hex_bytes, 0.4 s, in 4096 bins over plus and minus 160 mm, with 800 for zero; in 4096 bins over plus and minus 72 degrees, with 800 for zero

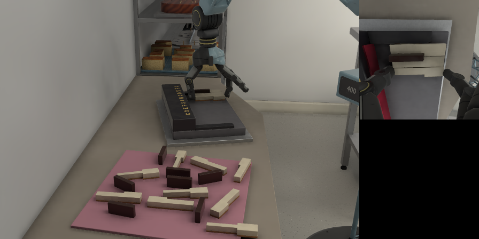R 107 542 1543, 5 100 0, 99 -5 9, 106, tips 0 -65 176, 30 127 155, 0 64 179, -30 127 155. Base. Camera 610, 0 39 92, 100 0 0

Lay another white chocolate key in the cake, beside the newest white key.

80080080080080080031980079C7F280080080080087C7F1800800800800800800
